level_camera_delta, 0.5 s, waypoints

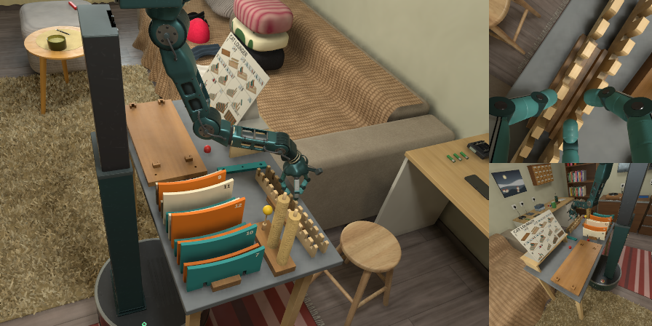R 324 1140 1140, 14 97 -21, -87 1 -50, 36, tips 0 -26 152, 23 13 152, -23 13 152. Base. Camera 2014, 8 66 75, 99 -11 0

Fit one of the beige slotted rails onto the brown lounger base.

R504570498501506502500i500500500m500500500 B500500500
